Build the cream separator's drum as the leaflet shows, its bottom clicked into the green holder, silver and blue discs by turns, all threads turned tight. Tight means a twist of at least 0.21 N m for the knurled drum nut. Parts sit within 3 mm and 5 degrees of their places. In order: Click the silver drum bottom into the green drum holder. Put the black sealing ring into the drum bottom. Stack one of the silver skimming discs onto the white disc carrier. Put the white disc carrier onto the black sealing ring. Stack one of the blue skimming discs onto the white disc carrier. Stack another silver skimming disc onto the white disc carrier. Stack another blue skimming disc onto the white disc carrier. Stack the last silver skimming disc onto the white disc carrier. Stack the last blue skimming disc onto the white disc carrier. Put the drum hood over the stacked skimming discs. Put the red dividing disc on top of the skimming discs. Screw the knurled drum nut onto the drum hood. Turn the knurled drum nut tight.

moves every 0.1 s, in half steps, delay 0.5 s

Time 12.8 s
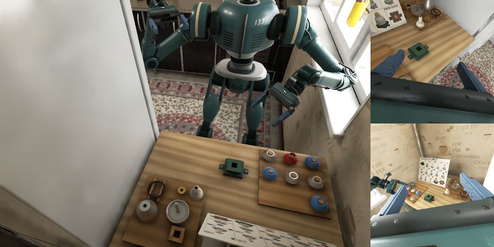C547 R482584447534517407407495465110e443647507 L566651394425557466459500591110e667650445

hold
hold
hold
hold
hold
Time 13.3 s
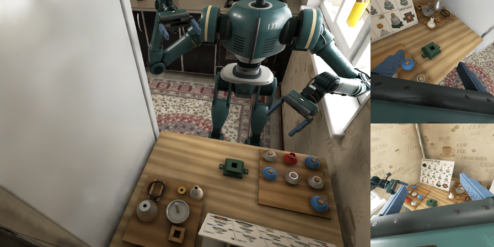C547 R492584435535517408407495464110e453647493 L576651383425557465458500591110e677650434

hold
L500500500
hold
hold
E497501
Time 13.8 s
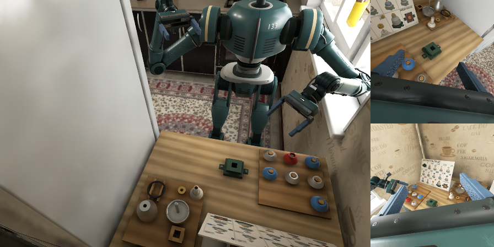C547 R492584435535516408407495464110e453647493 L576651383426557465458500591110e678650433

E479505
E449513
E419521
E402525
E405524
E428518
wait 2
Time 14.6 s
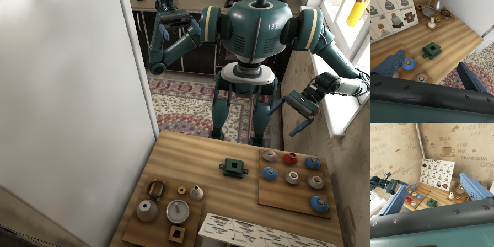C547 R492584435535516408407495464110e453647493 L576651383425557465458500591110e678650433

hold
hold
hold
hold
hold
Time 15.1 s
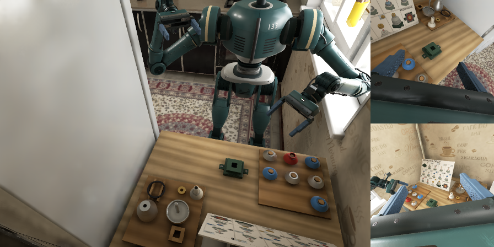C547 R492584435535516408407495464110e453647493 L576651383425557465458500591110e678650433

R499514488504502501500 L492500502497500505500
R499530471508506500500 L484500502495500512500
R498550453515510500500 L474502505491500521500
R498566438519514501500 L469502506488500526500
R498574430521514503500 L467502507487500528500
R497578426523516502500 L467500507487502528500
R497580426523516502500 L475502507489500522500
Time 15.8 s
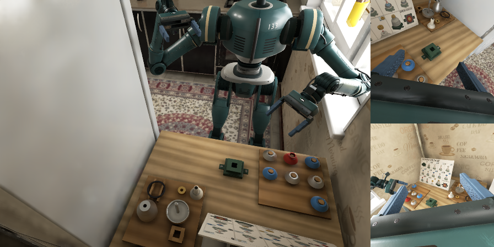C547 R492585434534518408407495464110e453648493 L575651383425556465458500591110e678650434

R497580426523516502500e508502475 L485502504493500514500
R495580427523516500500 L492500502496500507500
R497580426525516500500 L498500501
R497578426523516502500
R497578426523516502500
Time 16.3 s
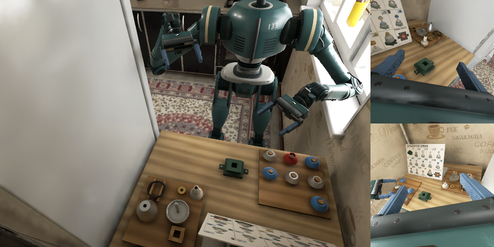C547 R491605415521536409403499477110e454649494 L567651385414531460458500591110e676659441

R497580426523516502500
R497578428523518502500
R498574430523516502500
R498568436521514501500
R498552453515512500500
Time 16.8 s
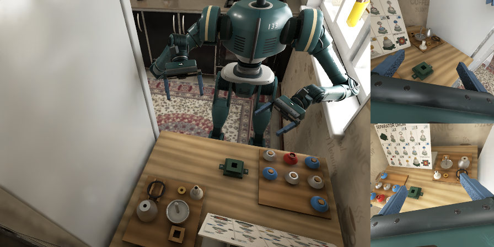C547 R490624397509554416400502490110e457650485 L565651385412526459458500591110e674662443

R498534469511508501500
R500516484
hold
hold
hold
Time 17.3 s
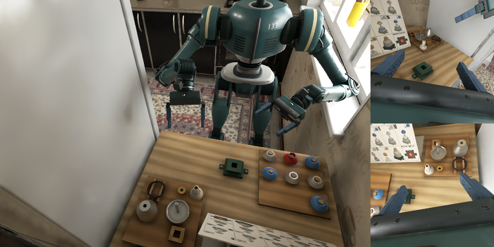C547 R489647377496572431400501506110e465651471 L565651385413526459458500591110e675662443

B500500504
B502502517
B504504535
B506505550
B507506561
B508506565
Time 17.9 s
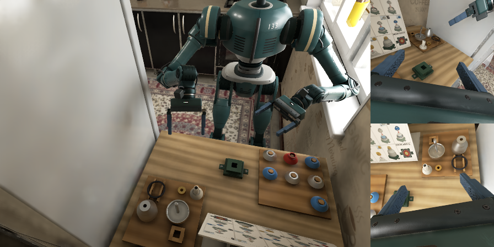C547 R489650374494574433400500509110e468651468 L565651385412526459458500591110e675662443

R500500500 B507506562
B506506554
B505504541
B503502524
hold
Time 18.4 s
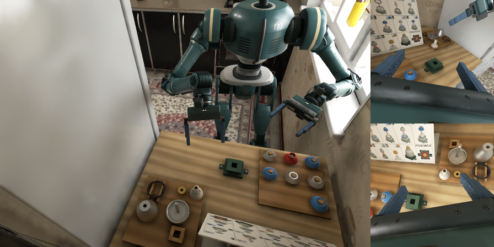C547 R510650360504574433400500494110e475651450 L584651382419526447445500584110e684662455

hold
hold
hold
hold
R482508493502504500488 L490502499500506502500
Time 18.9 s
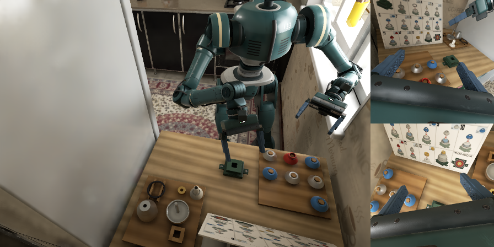C547 R538650347515574435403500477110e489651429 L608651381430526434431500573110e693662471

R461516486504508500500 L476506499500512502500
R437526476508512500500 L460510496498522504500
R418534467510514501500 L448510497498528506500
R406538462512516501500 L444512497498532506500
R402540462512518501500 L440514497498534506500
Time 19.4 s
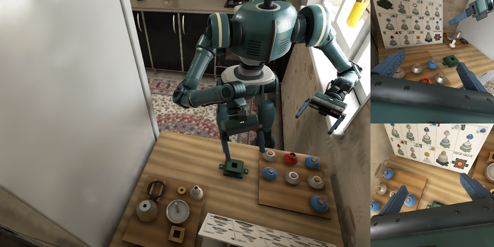C547 R538650347515574435403500477110e488651430 L607651381429526434432500573110e693662471

R402540462510520501500 L440514497498534506500
R402540462510520501500 L440512499498536506500
R402538462512518501500 L440512499498536506500
R404538464512518501500 L440514499498534508500
R408538465510518503500e513482479 L442514499498534508500
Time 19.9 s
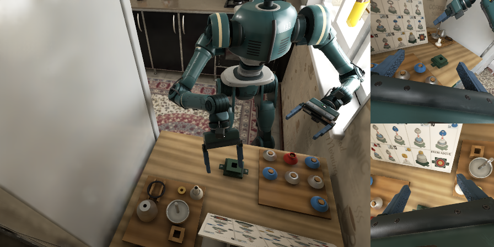C547 R517658339507580440401501490098e484649431 L595654380415521452451499587110e691660462

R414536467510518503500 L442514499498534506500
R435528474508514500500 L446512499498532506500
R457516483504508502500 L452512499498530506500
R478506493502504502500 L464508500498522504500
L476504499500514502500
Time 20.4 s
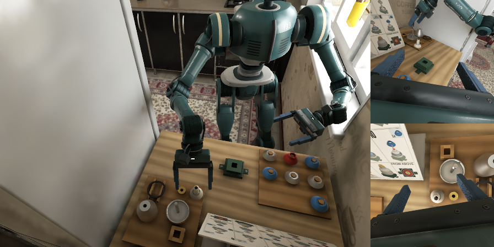C547 R493668331498585448400502506098e482645429 L580657380403515479479498598110e676665451

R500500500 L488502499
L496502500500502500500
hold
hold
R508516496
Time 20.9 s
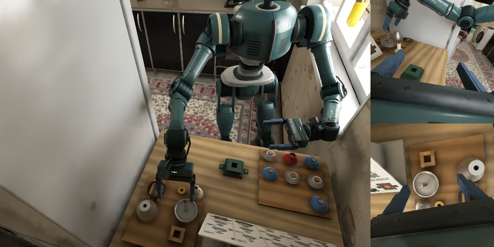C547 R478674325492588454401500516098e486640424 L566660380401509508508500600110e659664440

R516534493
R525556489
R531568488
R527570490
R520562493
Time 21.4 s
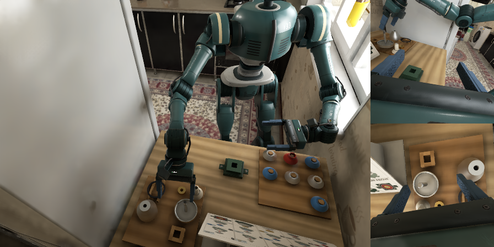C547 R478674325492588454401500516098e486640424 L565661380401509510510500599110e657664438

R510550497
R502538498
R500522500
hold
R500500500
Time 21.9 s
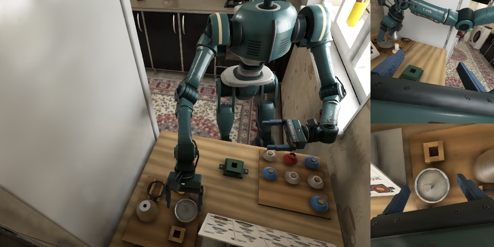C547 R484690322492588454401500517098e491643423 L565661379401509510510500600110e657664438

hold
R500500498500500500474
hold
hold
hold
hold
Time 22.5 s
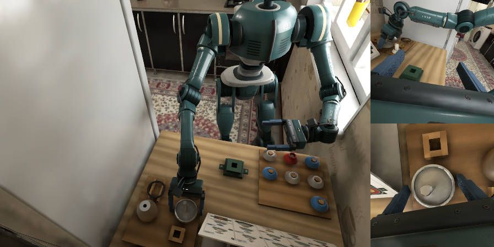C547 R485697322492588454401500516098e494645422 L565661380401509510510500600110e657664438

hold
R500482502
R504462504
R513438513498496496500
R529428526496490492500e466514528
R544436543493482488500e459528544
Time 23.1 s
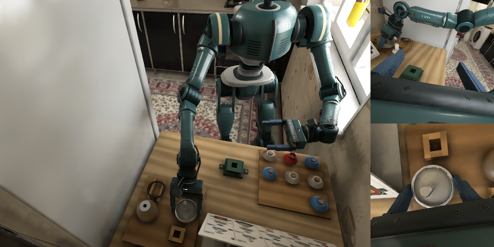C547 R485697322492588454401500516083e494645422 L565661379401509510510500600110e657664438

R559450556489476481500
R566458564489472479500
R572460568489470479500
R574460570489470479500
R574460570489470477500
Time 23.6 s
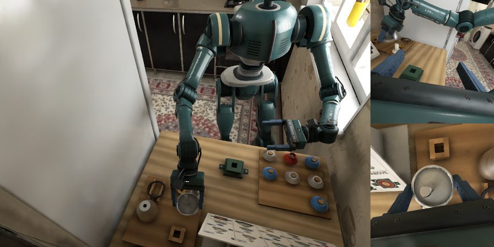C547 R488686325496588453401503513083e489646426 L565661379401509510510500600110e657664438

R574460570489470477500e483522547
R572460570489470477500e487522543
R572460570489470479500e490520541
R572458572487472479500
R572458572487472477500
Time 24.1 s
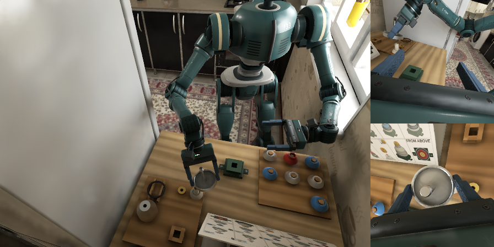C547 R506674341523581446403519487083e478654441 L565661379401509510510500600110e657664438

R572460572489470477500
R568460568489472479500
R562462564489474481500
R549470549493480486500
R532480532495486490500
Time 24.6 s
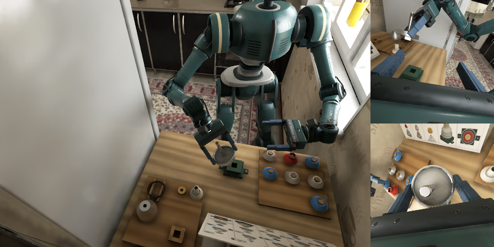C547 R526664360552568448415534460083e474659452 L565661379401509510510500600110e657664438

R515490515
hold
hold
R496508500500496504500 L504502498502494496460
R490518497498490508500 L508504494504488492500
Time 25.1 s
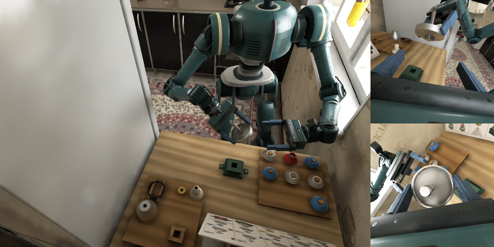C547 R543654377574553458434542438083e475663459 L565661380401509510510500600110e657664438

R484530495495484516500 L515510491507482484500
R478540493495480522500e497492488 L521514487511478481500
R474546492495478524500 L525514485511474479500
R472550492494476526500 L525514485513472479500
R470548492494476526500 L525514485513472479500
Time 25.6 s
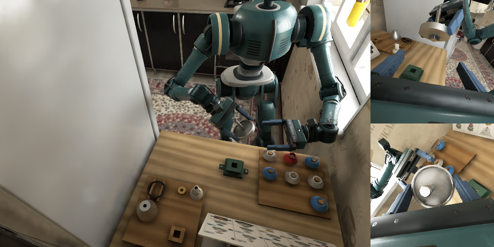C547 R545654379576551460437542435083e475663460 L565661379401510508508499600106e658664439

R472548492494476526500 L525516485511472477500
R473548490492476526500 L527514486511472477500
R471548490492476526500 L527514488513472479500
R470548492492476526500 L527514488513472479500e516482495
R471548490492476526500 L529516488513472477500
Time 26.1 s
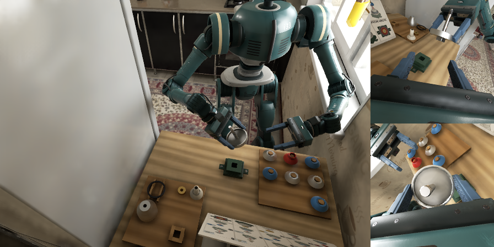C547 R539665377572564472444527422083e474661456 L571664376404527489486490598070e668661440

R473546490494478526500 L529516488513472477500
R475540491495480524500 L529514488513472479500
R480530493495484518500 L523512491511476483500
R486520497497490512500 L516510495509484486500
R494508498 L508504498504492492500
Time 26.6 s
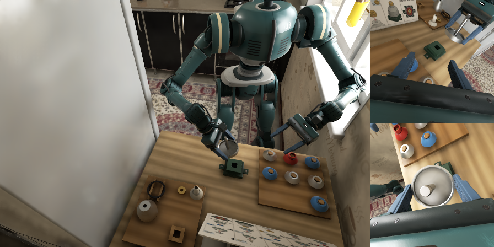C547 R531678375560578483460511409083e473657452 L578669372418548470459485590070e677654439

R498502500
hold
hold
hold
hold
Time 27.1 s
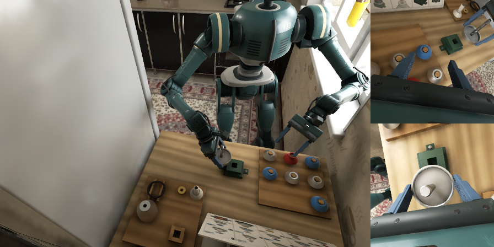C547 R525688373547588488474501403083e473655448 L584672370436565460438485577070e677651437

R516500495
R533502488
R545502485
R547502483498500500500
R545504485
R537506486e531512482
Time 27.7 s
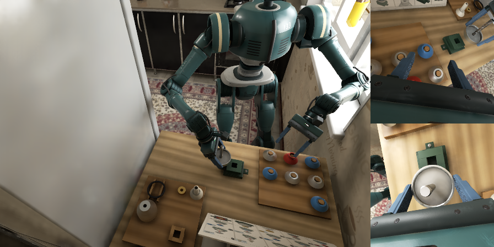C547 R525688373546588488474501403083e473655448 L584672370437566460437486576070e677651437

R523512491
R508516496
R502516500
R500514500
R500510502
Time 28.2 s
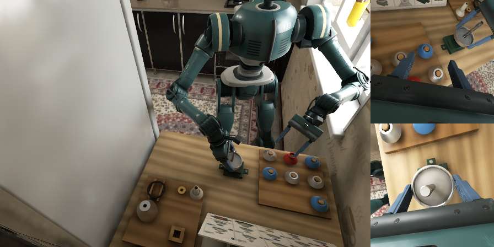C547 R536690369546588488475500403083e480657443 L584672370437566460437486576070e677651437

hold
R500500502
hold
R500500502
R500508502
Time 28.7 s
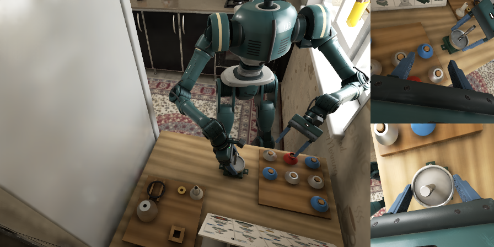C547 R538694368546588488475500403083e483659442 L584672370437566460437485576070e677651437

R500518502
R500524502
R500532502
R500538502502500502500
R500542502
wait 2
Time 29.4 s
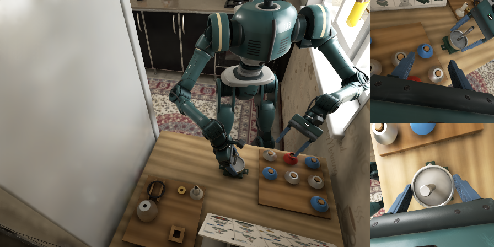C547 R538695368546588487474500403083e483660442 L584672370437566460437486576070e677651437

R500534502
R500528502
R500520502
R500512502
hold
